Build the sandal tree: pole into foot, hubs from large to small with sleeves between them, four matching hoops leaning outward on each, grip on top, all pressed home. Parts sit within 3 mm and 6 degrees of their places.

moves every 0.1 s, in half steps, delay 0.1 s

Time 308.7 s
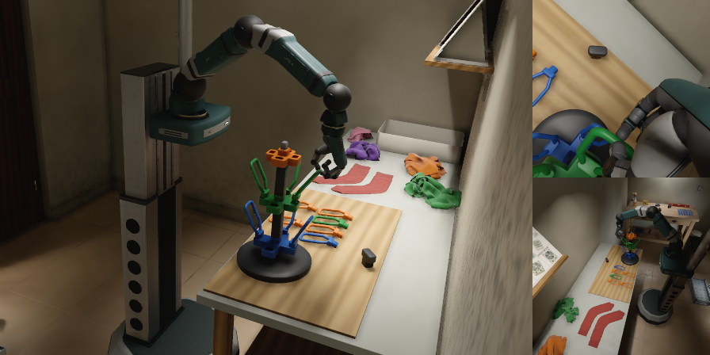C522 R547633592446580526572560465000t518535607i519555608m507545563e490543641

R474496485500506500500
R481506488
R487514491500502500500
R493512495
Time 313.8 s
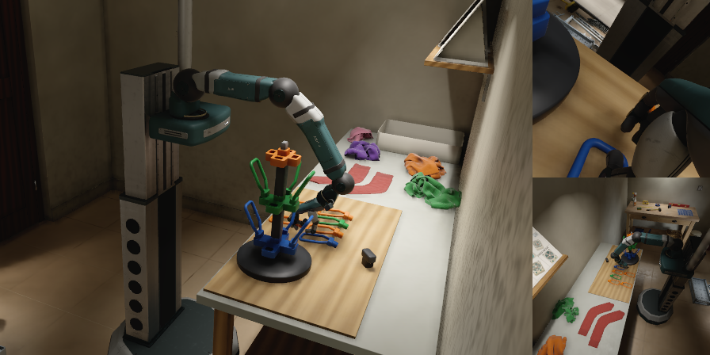C522 R547710641494599490412500547012t517528607i518565608m507544574e521593656

R500522498i500495500
R500518500t500501500i500495500
R500512500t500502500i500495500
R500506500t500503500i501495500
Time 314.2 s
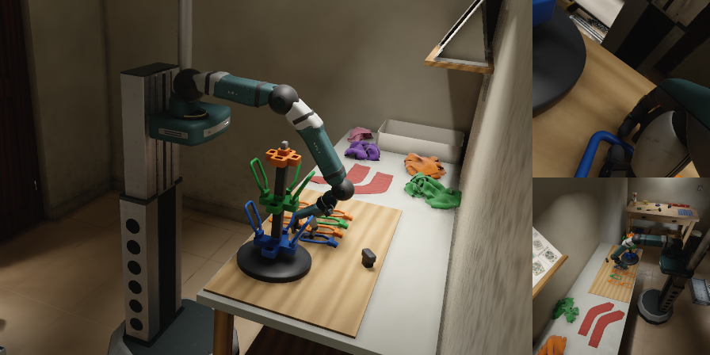C522 R547715641494599490412499547005t518531607i518559608m507544574e521597656

Rt500504500i501495500
Rt500504500i501495500
Rt500499499i500499499
Rt500501498i500498498m500500499
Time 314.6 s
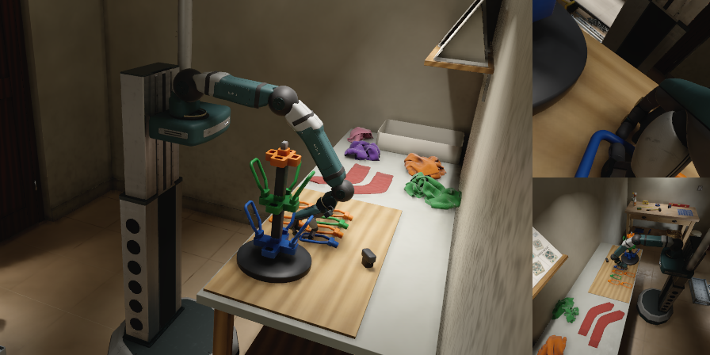C522 R547715641494599490412500547000t518534607i519555609m507544574e521597656

Rt500503498i500497498m500500497
hold
R500500500i501497499m500500497
Rt501503499i501496499m500500497
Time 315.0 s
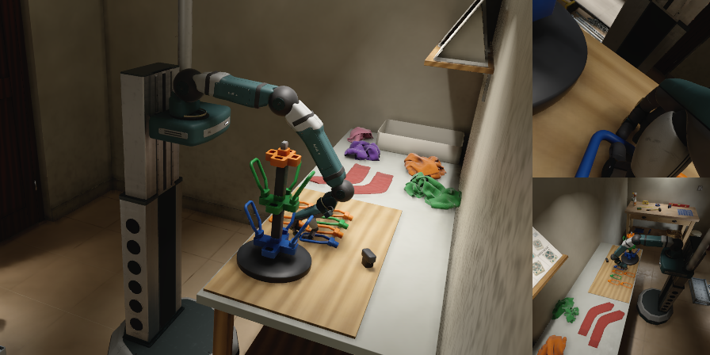C522 R547715641494599490412500547000t517534606i519555608m507544571e521597656

Ri501496498m500500497
R500492500497500494500t500504499m500500497
R500478498494500483500
R500460498489500469500t500504498m500500497
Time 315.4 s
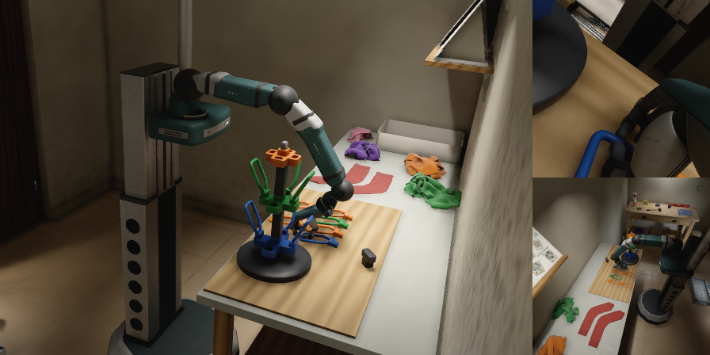C522 R547714641498599489412503547000t518534607i519554608m507544567e521591656

R502444498483500456500
R508436495480500446500
R517434492479500440500
R525440489477500440500
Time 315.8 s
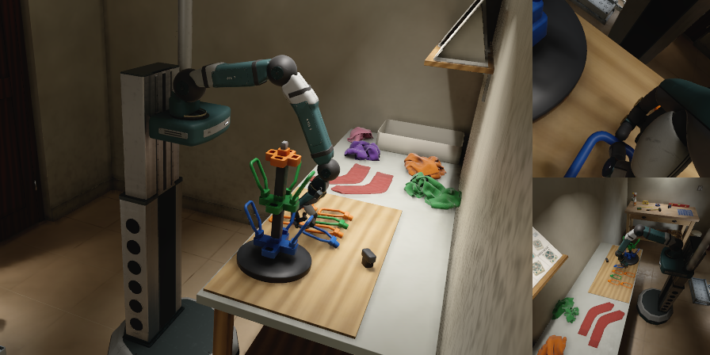C522 R550702640533592476420540544000t518534607i519554608m507544565e515563658

R533446486480500442500
R536454484483500454500
R537464486489500471500
R527478489495500487500
